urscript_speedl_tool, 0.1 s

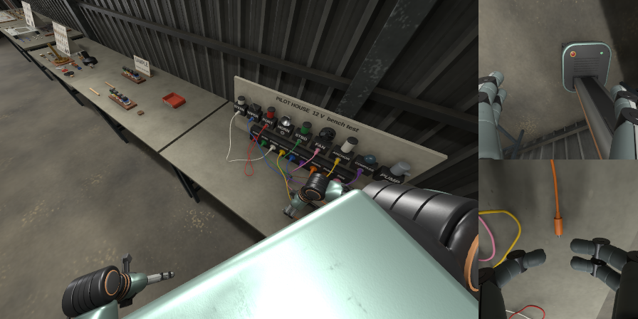R 234 720 265, -12 99 8, -56 0 -83, 26, tips 0 -22 130, 12 21 131, -12 21 131. L -302 667 -19, 1 100 0, 93 -1 36, 126, tips 0 75 145, 12 -74 147, -12 -74 147. Base. Head -26 53. Camera 799, 0 80 60, 100 0 0

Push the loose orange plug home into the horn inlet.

speedl(in_tool([0.050, -0.006, 0.165, 0.03, 0.23, -0.10]), a=5) # right
rq_move(201) # right
set_thumb([0.000, 0.000, 0.000]) # right
set_index([0.000, 0.000, 0.000]) # right
set_middle([0.000, 0.000, 0.000]) # right
speedl(in_tool([0.000, 0.000, 0.000, 0.00, 0.00, 0.00]), a=5) # left
rq_move(0) # left
set_thumb([0.000, 0.000, 0.000]) # left
set_index([0.000, 0.000, 0.000]) # left
set_middle([0.000, 0.000, 0.000]) # left
set_base([0.000, 0.000, 0.00])
set_head([0.00, 0.00])
